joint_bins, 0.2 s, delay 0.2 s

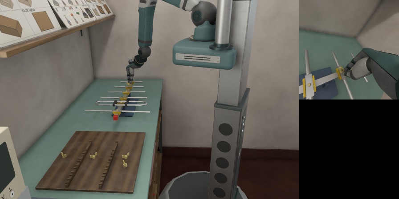R joints 18 60 113 -32 16, 558 -134 122, 9 14 -99, 86 -50 1, 0, tips 15 38 125, 18 50 125, 7 45 63. Torso joints 792. Base. Camera -258 1147 623, 43 -82 -39, -89 -46 -3

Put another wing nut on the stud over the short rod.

128 128 128 128 128 0 128 127 128 128 129 128 128 128 129 128 128 128 128
